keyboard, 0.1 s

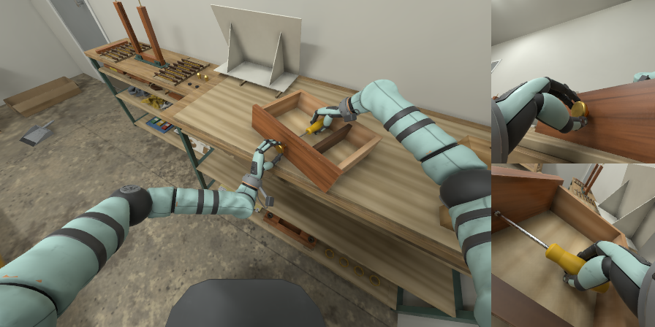R 253 425 469, -18 97 -13, -56 1 83, 0, tips 12 33 103, 17 45 104, 4 41 103. L 102 403 360, 81 0 59, 37 78 -50, 24, tips 13 -21 104, 21 -58 105, 5 -56 104. Base. Head 0 42. Camera 464, 0 80 60, 100 0 0

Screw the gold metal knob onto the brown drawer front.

L> i10 j7 x15
